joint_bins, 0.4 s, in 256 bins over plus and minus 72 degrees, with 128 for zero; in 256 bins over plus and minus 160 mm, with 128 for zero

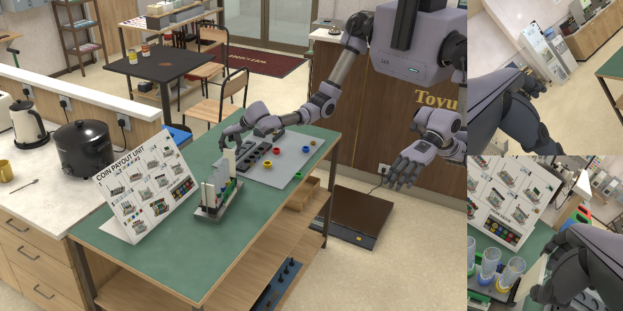R joints 25 3 72 -31 -77 70, 594 -390 199, 11 1 -99, 38 -92 3, 41, tips 15 18 124, 24 81 126, 5 66 123, -12 43 56, -28 40 51. L joints 0 12 138 7 -80 11, 470 294 367, 34 -3 -94, -94 -3 -33, 96, tips 15 12 123, 26 -105 124, 5 -106 125, -16 -106 122, -40 -102 103. Torso joints 669. Base. Camera 1476 809 1116, -51 -68 -53, -79 61 -3

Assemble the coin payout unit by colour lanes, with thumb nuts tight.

128 128 127 128 129 129 67 128 128 128 128 128 128 128 128 128 128 128 128 128 128 128 128 128 128 128 128 128 255 128 128 128 128 128 128 128 128 128 128 128 128 128 128 128 128 128 128 128
